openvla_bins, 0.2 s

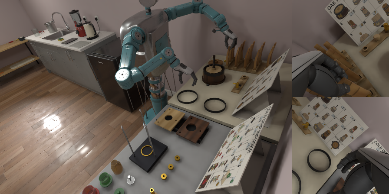R 256 -89 1052, 21 77 60, 85 17 -51, 59, tips 15 10 124, 24 84 125, 6 84 125. L 657 -391 1338, 17 76 62, -76 -30 58, 7, tips 15 -34 125, 24 -57 126, 6 -55 126. Base. Camera 1575, -21 -77 -60

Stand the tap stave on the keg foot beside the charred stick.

128 128 128 128 128 128 159 128 128 128 128 128 128 128 128 128 128 127 127 128 128 128 0 130 113 121 127 133 125 128 135 124 128 128 128
